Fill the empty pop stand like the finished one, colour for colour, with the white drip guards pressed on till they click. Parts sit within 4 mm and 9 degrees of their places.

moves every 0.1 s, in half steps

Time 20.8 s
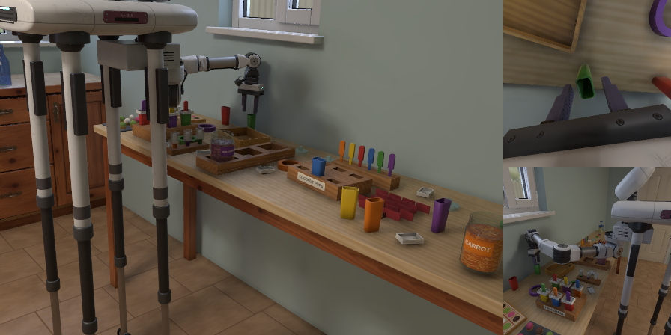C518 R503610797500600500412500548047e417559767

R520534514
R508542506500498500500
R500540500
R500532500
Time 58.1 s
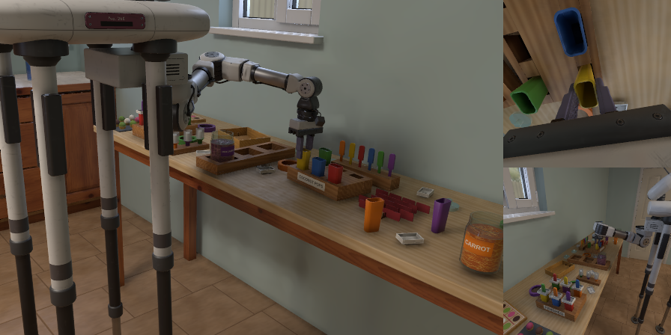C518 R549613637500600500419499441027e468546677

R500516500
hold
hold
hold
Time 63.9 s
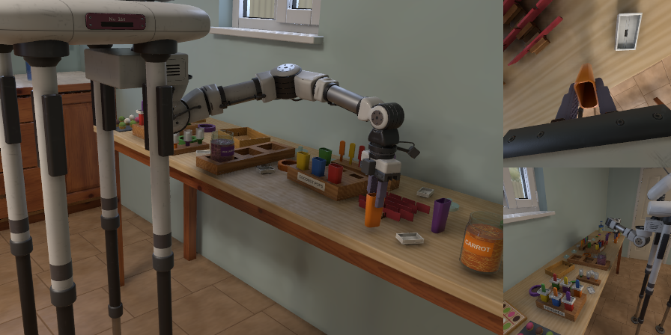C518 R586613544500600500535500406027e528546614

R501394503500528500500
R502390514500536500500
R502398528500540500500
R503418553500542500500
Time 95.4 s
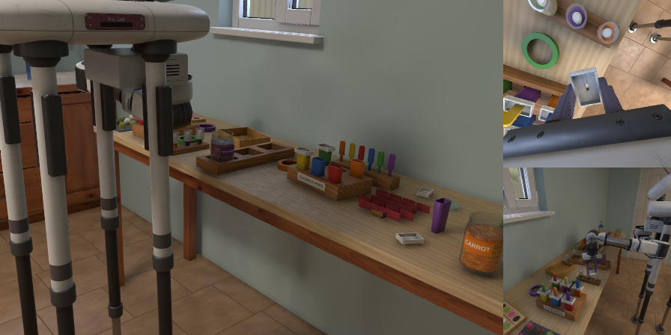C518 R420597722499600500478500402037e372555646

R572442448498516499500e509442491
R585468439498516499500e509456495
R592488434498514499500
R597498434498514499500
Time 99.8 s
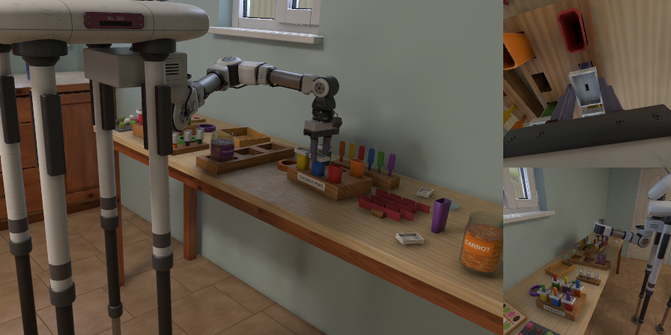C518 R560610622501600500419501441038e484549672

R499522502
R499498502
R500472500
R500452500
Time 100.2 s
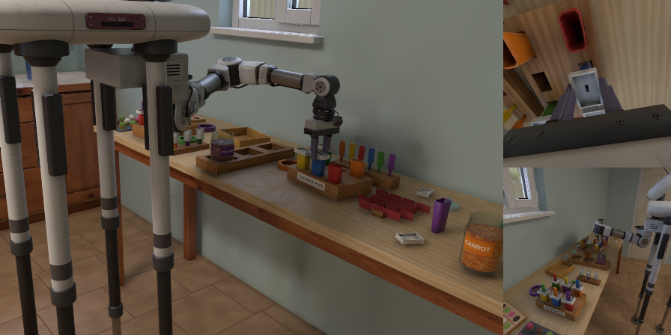C518 R560607622500600500419500441037e483549672

R500444500
R500464500
hold
hold
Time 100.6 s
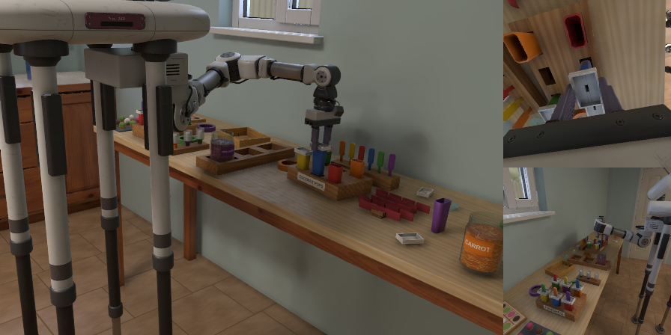C518 R560601622500600500419500441037e483545671

hold
R500522500
R500546500
R500550500
R498536499500500500513
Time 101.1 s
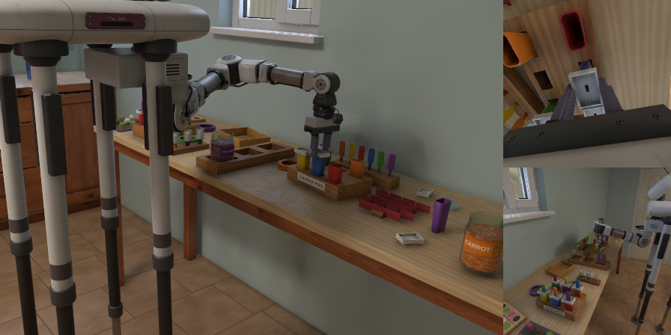C518 R560607622500600500419500441037e484548672

R500518500
hold
hold
R500502500
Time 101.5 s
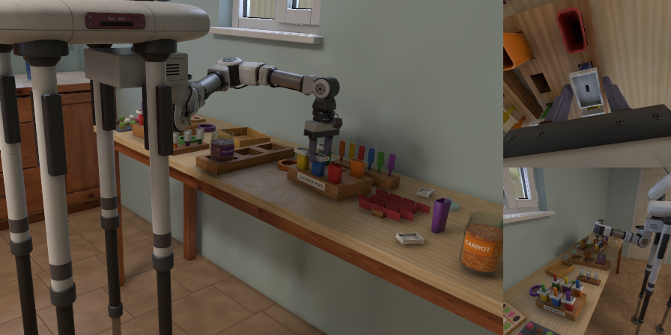C518 R560610622500600500419500441050e484549672

hold
hold
hold
R500472500500496500497
R502448496500490500500
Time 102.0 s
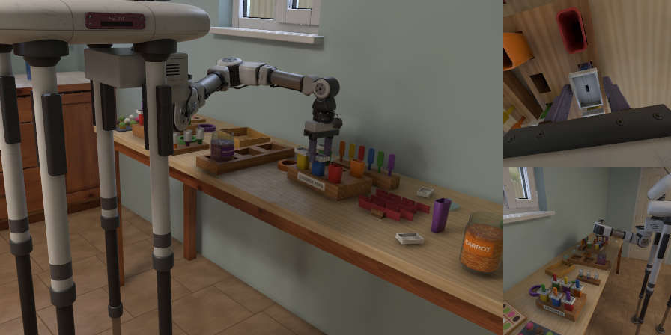C518 R560609622500600500419500441050e484549672

R508440484500476500500
R514452471500466500500
R519466465500460500500
R519478465500460500500
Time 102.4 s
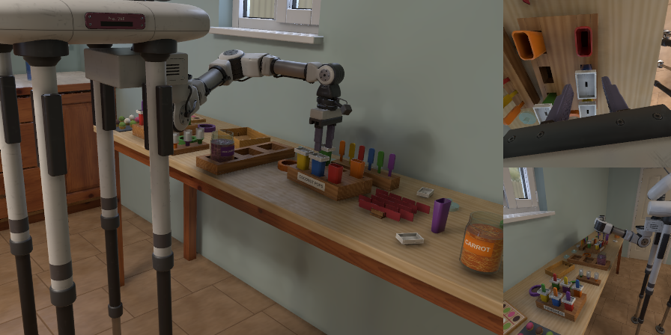C518 R562599617500600500433499425047e486542668

R518488462502460501500
R519494460500460500500
R522496455500460500500
R524496451501460498500e539506475
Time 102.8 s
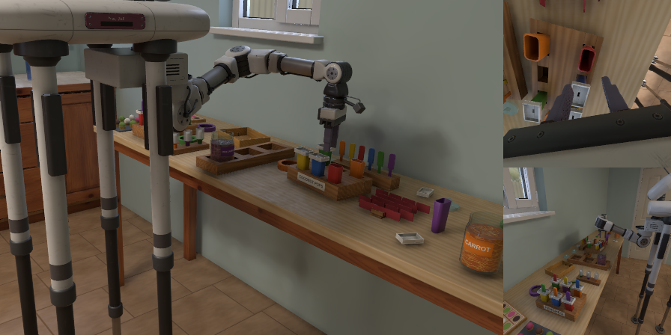C518 R565597610499600500454499411047e493539663

R526498446501460498500e546520474
R527500444500460500500e546516469
R527500444500458500500
R527500444500458500500
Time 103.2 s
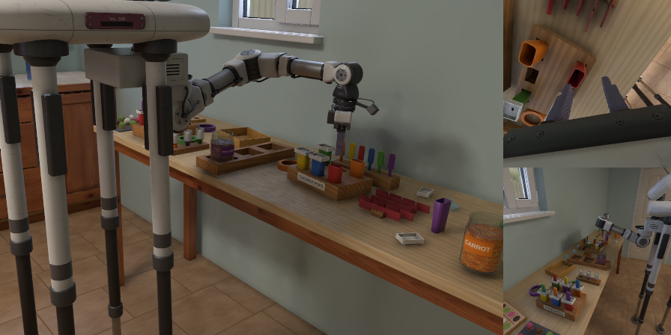C518 R570597599499600500480500402047e502541656

R527500444501460498500
R529500445501460498500
R527500444501460498500
R527498444500460500500
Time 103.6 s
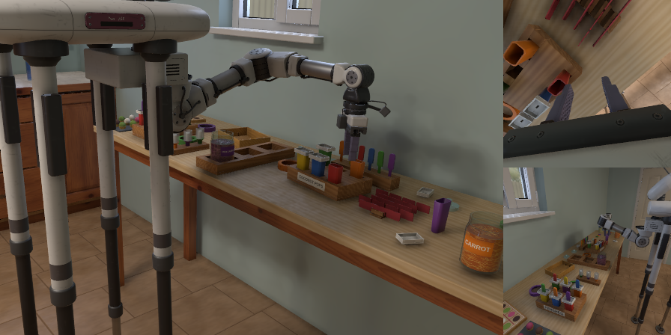C518 R576597588499600500509500400047e509539648

R527500444500460500500
R528500443500460500500
R528500443501460498500
R526498446501462498500
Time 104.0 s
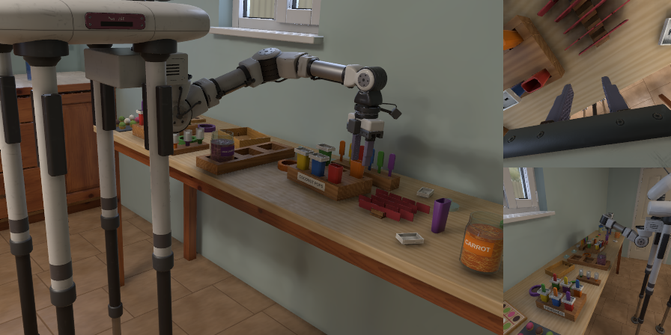C518 R581597577499600500536500407047e516538637

R522498455499468497500
R518500467498474499500
R511500483500486500500
hold
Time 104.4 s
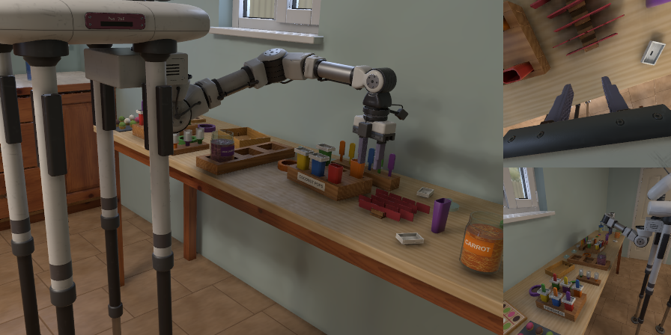C518 R586597568499600500556500417047e520538630

hold
hold
hold
B501499500
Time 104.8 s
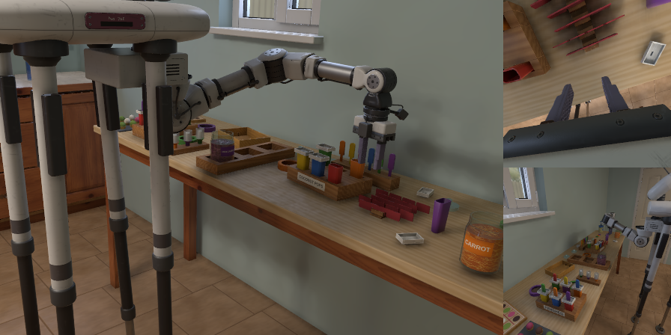C518 R586597568499600500556500417047e520538630

B503494500
B505487500
B508479501
B511473501
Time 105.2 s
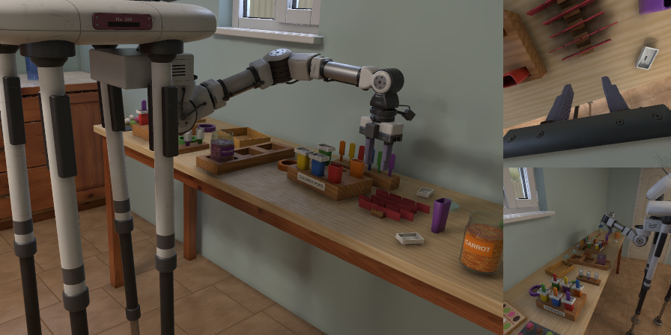C518 R591596565499600500556500417047e524538629

R501502498 B514467501
B516463501
B518459501
B518457501
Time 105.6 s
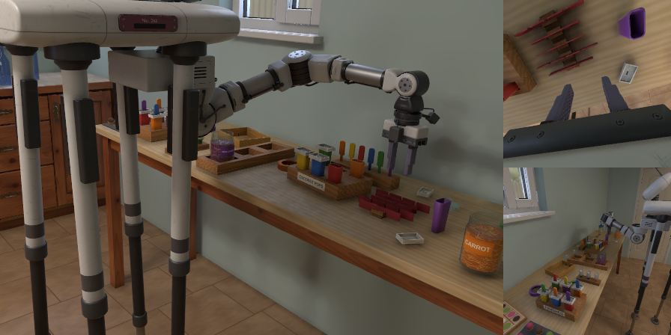C518 R606597559499600500556500417047e538538622

B518456501
B518457502
B518459501
B516462501
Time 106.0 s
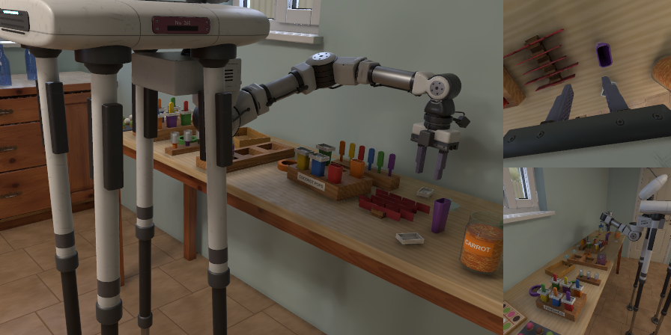C518 R623597552499600500556500417047e555538615

B514467501
B512472501
B509478501
B506484500
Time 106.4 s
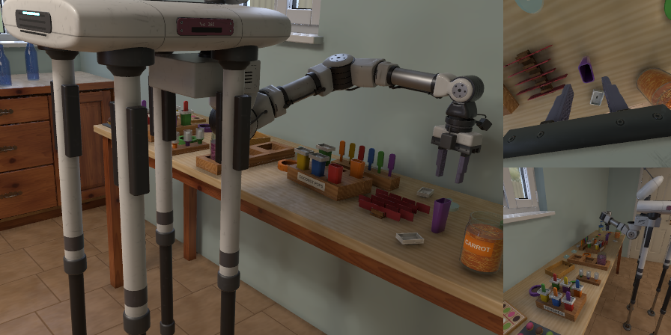C518 R634597547499600500556500417047e566538609

B503492500
hold
hold
R486522506500498500500e499524520 B500500500
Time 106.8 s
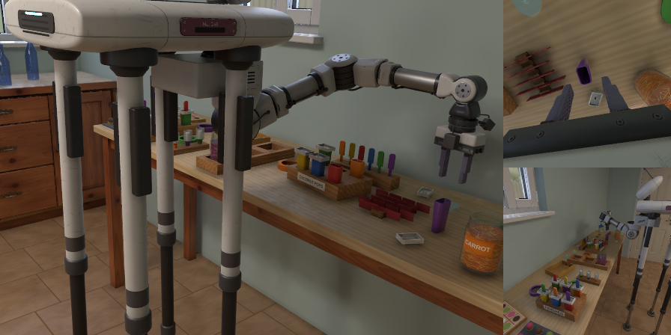C518 R635597547499600500556500417047e568538608

R476548508500496500500e499542533
R479562507500494500500
R489554504500494500500
R496534503
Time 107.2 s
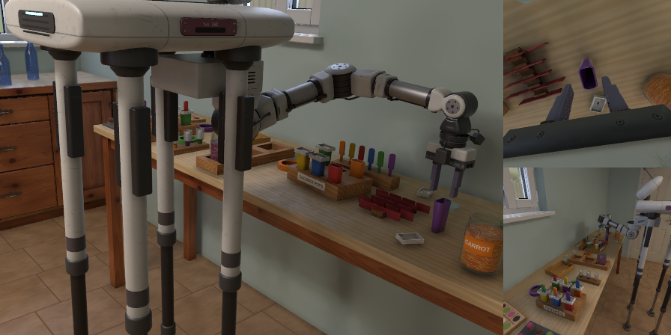C518 R631607548499600500559500419047e568545613

R500514500
hold
hold
R500524500500498500500
R503548499
